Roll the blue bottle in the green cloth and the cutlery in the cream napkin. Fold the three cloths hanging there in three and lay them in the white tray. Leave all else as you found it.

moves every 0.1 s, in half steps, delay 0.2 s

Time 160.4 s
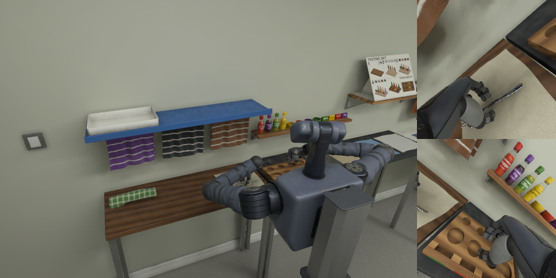C527 R625707584493598516461483591026t516527625i521567626m505567625r487568621l473570609e713656524 L553731569494600496543499410029t515475624i524431625m506432625r490459566l478461560e503692497

L485468478515506499500
L480474472518508500500
L478484473516508501500
L483492479511506499500
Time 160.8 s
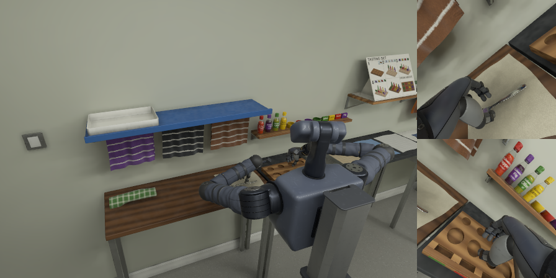C527 R625707584493598516461483591026t516527625i521567626m505567625r487568621l473570609e713656524 L552726567495600502541504409029t515475624i524431625m506432625r490459566l478461560e499691494

L492496488506504499500
hold
hold
hold
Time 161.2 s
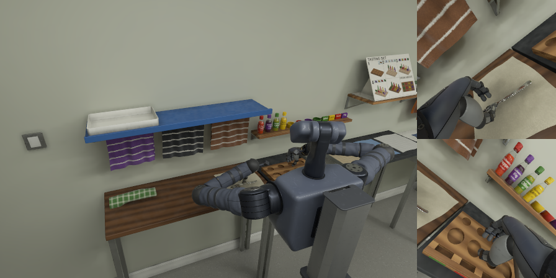C527 R625707584493598516461483591026t516527625i521567626m505567625r487568621l473570609e713656524 L548722562495599514536514408029t515475624i524431625m506432625r490459566l478461560e492692488

hold
R486500494501498502500t499498500i500501500m499501501r500501500l500501500 L496500497t500501500i500499500m500499500
R471500487503496501500t499496500i500503500m499503501r500504500l500503500 L496500496503502501500t500503500i500497500m500497500
R459504480505496502500m500503500l500503500 L493500495505504502500e487494491
